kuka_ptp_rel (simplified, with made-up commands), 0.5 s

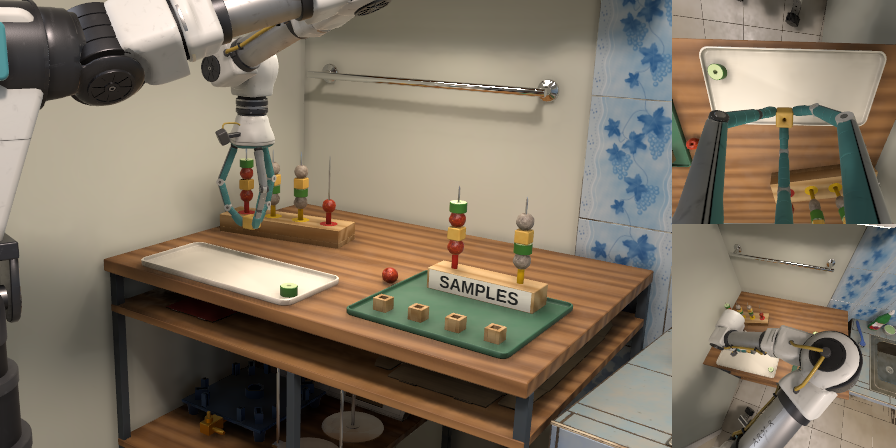R joints 46 116 -64 128 94 -64 25, 286 -574 107, 0 0 -100, 99 -16 0, 24, tips 0 -19 199, 17 11 200, -15 8 199. Torso joints 329. Base. Camera -1031 156 501, 79 -56 -26, -57 -82 2

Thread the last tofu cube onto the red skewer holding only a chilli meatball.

PTP_REL {A1 0.16, A2 -7.03, A3 11.03, A4 -21.05, A5 4.72, A6 -14.06, A7 -18.57}
GRIP(9.3)
SET_index({index_x 0.3, index_y -1.3, index_z -0.5})
